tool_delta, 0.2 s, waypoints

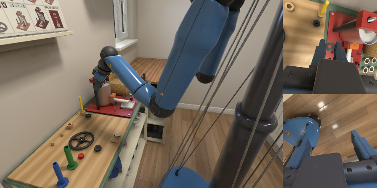R 309 415 1089, 0 100 0, 53 0 85, 94. L -232 332 714, -42 84 33, 28 -23 93, 23. Base. Camera 557, 0 47 88, 100 -1 0

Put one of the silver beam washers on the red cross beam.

R500500500 L540542499507482500477 B500500500
